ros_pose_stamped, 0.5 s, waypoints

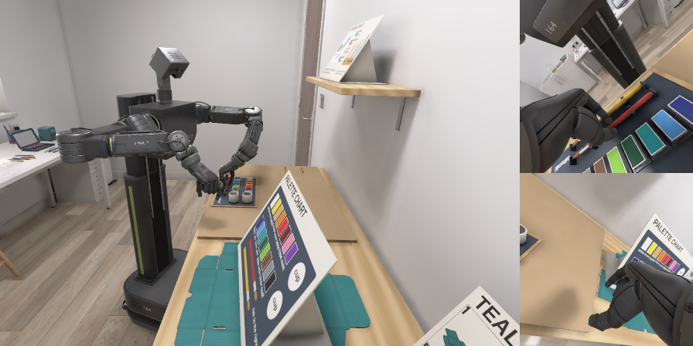R 462 -340 139, 0 0 -100, 100 1 0, 35, tips 12 7 105, 13 71 105, 5 36 62, -8 33 55, -18 33 50. L 360 -7 36, -1 0 -100, 94 34 -1, 2, tips 12 -28 105, 13 -48 106, 6 -37 57, -8 -35 51, -18 -34 46. Base. Camera 921 -1113 563, -32 88 -36, 94 35 3
right_pose: {position: {x: 0.4622, y: -0.3404, z: 0.1395}, orientation: {x: -0.702, y: -0.712, z: -0.001, w: 0.002}}
right_gripper: {position: 0.0347}
right_thumb: {thumb_x: 0.0124, thumb_y: 0.0066, thumb_z: 0.1047}
right_index: {index_x: 0.0129, index_y: 0.0713, index_z: 0.1053}
right_middle: {middle_x: 0.0054, middle_y: 0.0365, middle_z: 0.0618}
right_ring: {ring_x: -0.0083, ring_y: 0.0333, ring_z: 0.0552}
right_little: {little_x: -0.0177, little_y: 0.0325, little_z: 0.0497}
left_pose: {position: {x: 0.3602, y: -0.0067, z: 0.0358}, orientation: {x: -0.576, y: -0.818, z: 0.003, w: 0.001}}
left_gripper: {position: 0.0022}
left_thumb: {thumb_x: 0.0125, thumb_y: -0.0276, thumb_z: 0.1046}
left_index: {index_x: 0.0134, index_y: -0.0475, index_z: 0.1060}
left_middle: {middle_x: 0.0057, middle_y: -0.0373, middle_z: 0.0572}
left_ring: {ring_x: -0.0079, ring_y: -0.0348, ring_z: 0.0507}
left_little: {little_x: -0.0180, little_y: -0.0340, little_z: 0.0460}
base: {forward: 0.0000, left: 0.0000, turn_left: 0.000}

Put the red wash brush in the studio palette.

right_pose: {position: {x: 0.4623, y: -0.3406, z: 0.1394}, orientation: {x: -0.701, y: -0.713, z: -0.001, w: 0.002}}
right_gripper: {position: 0.0349}
right_thumb: {thumb_x: 0.0126, thumb_y: 0.0066, thumb_z: 0.1047}
right_index: {index_x: 0.0130, index_y: 0.0715, index_z: 0.1053}
right_middle: {middle_x: 0.0055, middle_y: 0.0365, middle_z: 0.0619}
right_ring: {ring_x: -0.0084, ring_y: 0.0335, ring_z: 0.0543}
right_little: {little_x: -0.0174, little_y: 0.0325, little_z: 0.0498}
left_pose: {position: {x: 0.3603, y: -0.0067, z: 0.0360}, orientation: {x: -0.572, y: -0.820, z: 0.003, w: 0.001}}
left_gripper: {position: 0.0056}
left_thumb: {thumb_x: 0.0126, thumb_y: -0.0265, thumb_z: 0.1046}
left_index: {index_x: 0.0125, index_y: -0.0533, index_z: 0.1060}
left_middle: {middle_x: 0.0057, middle_y: -0.0363, middle_z: 0.0602}
left_ring: {ring_x: -0.0079, ring_y: -0.0348, ring_z: 0.0527}
left_little: {little_x: -0.0180, little_y: -0.0330, little_z: 0.0480}
base: {forward: -0.0001, left: -0.0001, turn_left: 0.000}
